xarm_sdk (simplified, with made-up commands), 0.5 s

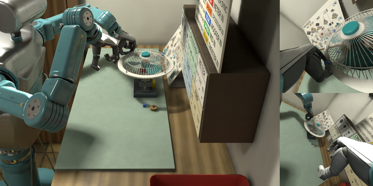R 469 -164 1145, 0 0 -100, 71 71 0, 40, tips 15 9 115, 15 84 117, 6 44 74. L 526 294 961, 0 0 -100, -77 -64 0, 2, tips 18 -34 106, 18 -58 109, 7 -45 63. Base. Camera 572 -1144 1671, 1 84 -54, 100 -1 1
right.set_servo_cartesian([468.5, -163.7, 1144.7, 179.9, 0.1, 134.9])
right.set_gripper_position(353)
right.move_thumb(15.3, 9.2, 115.2)
right.move_index(14.8, 84.5, 116.7)
right.move_middle(6.0, 43.6, 74.4)
left.set_servo_cartesian([526.0, 293.6, 960.5, -179.8, 0.1, -50.0])
left.set_gripper_position(22)
left.move_thumb(17.6, -34.1, 105.9)
left.move_index(18.3, -58.1, 108.6)
left.move_middle(6.5, -45.0, 63.0)
base.move(0.0, 0.0, 0.0)

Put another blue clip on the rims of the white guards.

right.set_servo_cartesian([468.2, -163.8, 1144.6, 179.8, 0.1, 134.9])
right.set_gripper_position(348)
right.move_thumb(15.1, 9.3, 115.2)
right.move_middle(6.0, 43.6, 74.3)
left.set_servo_cartesian([525.9, 293.1, 960.8, -179.8, 0.1, -50.1])
left.set_gripper_position(93)
left.move_thumb(17.6, -28.2, 106.0)
left.move_index(17.1, -65.8, 107.5)
left.move_middle(6.5, -44.0, 65.0)
base.move(0.0, -0.1, 0.0)
